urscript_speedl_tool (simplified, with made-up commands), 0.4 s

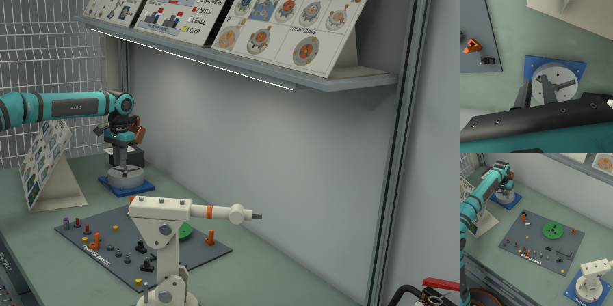R -369 676 1792, 0 100 0, -82 0 57, 21. Base. Camera 797, 1 33 94, 100 -4 0

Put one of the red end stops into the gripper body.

speedl(in_tool([0.227, -0.114, 0.000, 0.00, 0.00, 0.01]), a=5)
rq_move(206)
set_base([0.000, 0.000, 0.000])
